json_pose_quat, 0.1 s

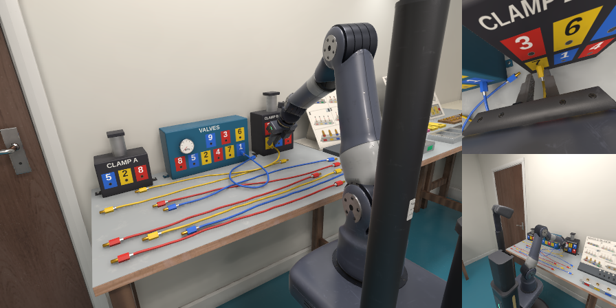R 615 -127 71, 64 1 -77, 1 -100 0, 22. Base. Camera -254 509 398, 85 -42 -33, -47 -88 -7
{"arm": {"position": [0.615, -0.127, 0.071], "rotation": [0.002, -0.940, -0.002, -0.341], "gripper": 0.022}, "base": [0.000, 0.000, 0.000]}

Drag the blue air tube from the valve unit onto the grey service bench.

{"arm": {"position": [0.600, -0.097, 0.095], "rotation": [-0.016, -0.940, 0.042, -0.337]}}
